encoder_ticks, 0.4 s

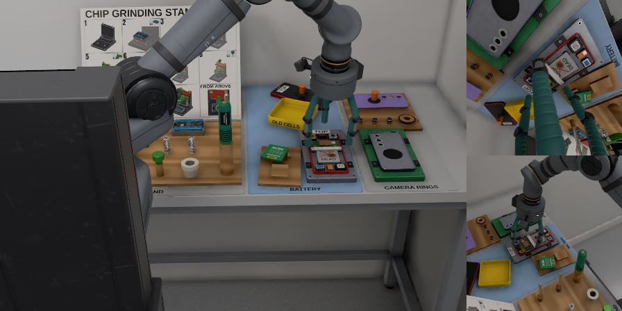R joints 35 28 45 87 0 51 4, 428 -474 853, 18 -1 -98, -98 1 -18, 94. Torso joints 720. Base. Camera -729 -266 1568, 83 1 -55, 0 -100 -2
2450,2372,2563,3039,2046,2624,2094,94,720,0,0,2048

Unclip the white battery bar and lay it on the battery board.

2441,2380,2574,3052,2060,2595,2095,94,720,0,0,2048
